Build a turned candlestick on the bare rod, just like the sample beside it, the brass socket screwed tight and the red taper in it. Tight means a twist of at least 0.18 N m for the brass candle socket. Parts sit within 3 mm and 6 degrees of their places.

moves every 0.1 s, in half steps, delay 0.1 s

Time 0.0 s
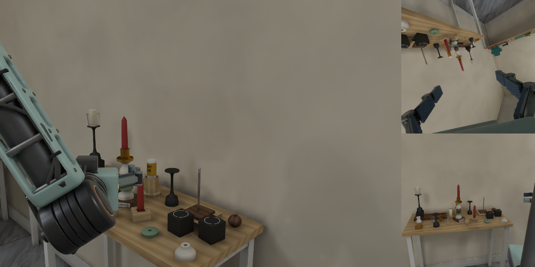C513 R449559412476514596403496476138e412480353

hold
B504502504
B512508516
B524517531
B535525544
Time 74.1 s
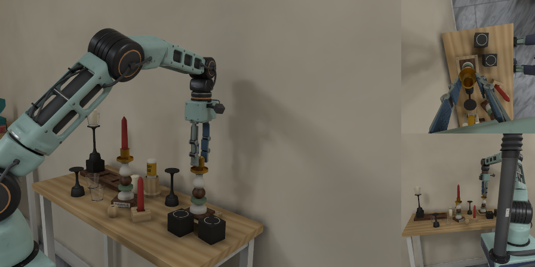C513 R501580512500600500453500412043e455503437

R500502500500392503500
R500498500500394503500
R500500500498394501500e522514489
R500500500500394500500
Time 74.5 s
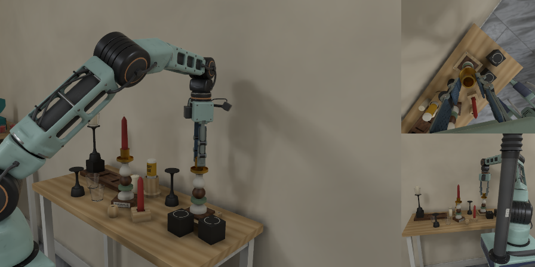C513 R501580512500600500531500405043e459505435

R500502500501394502500
R500500500500394503500
R501500502498394501500
R501500502500394500500e521518492
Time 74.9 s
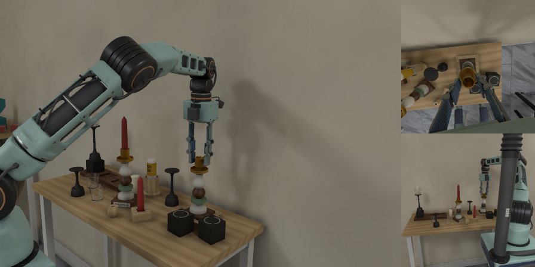C513 R501580512500600500590500456043e463508433

R500500500500394500500
R499500498498392501500
R498500501498394501500
R501500502500394503500e520522493
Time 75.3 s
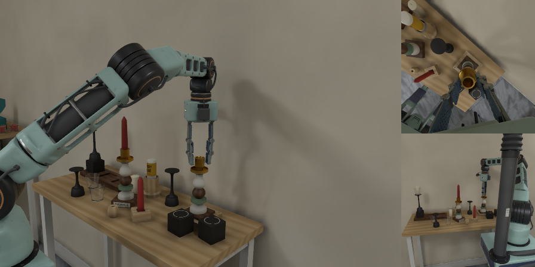C513 R501580512500600500594500533043e467511431

R502500499500394503500
R500502500500394500500
R498500501500394500500e515520494
R500500500498394501500
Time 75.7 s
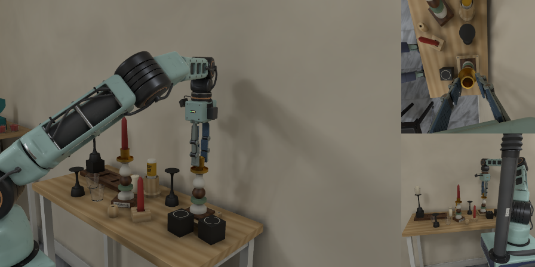C513 R501580512500600500542500591043e470515430

R503500500498394501500
R500500500500400500500
R498500501501438502500e509514496
R500502500500476500500
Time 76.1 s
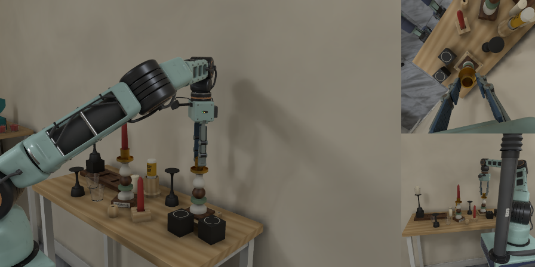C513 R501580512500600500467500594043e473519429

hold
hold
hold
R500500500500502500460
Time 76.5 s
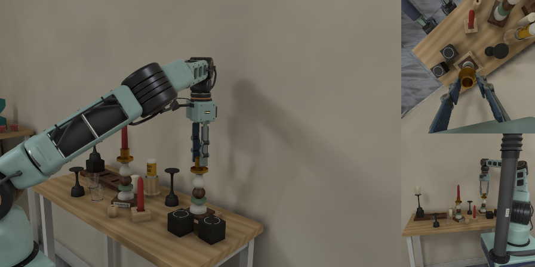C513 R501581512500600500457500590043e474520429

R500498500500500500460
R500500500500500500460
R500500500500500500466
hold
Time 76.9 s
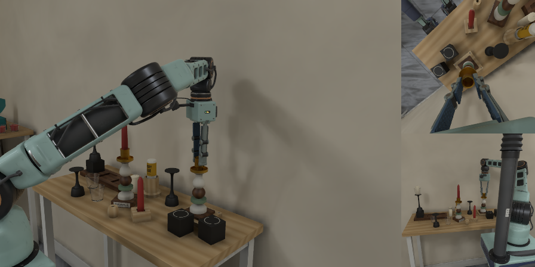C513 R501580512500600500457500590030e474520429

hold
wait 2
R500500500500544500500
R500500500500588500500
R498500501500606500500e488484504
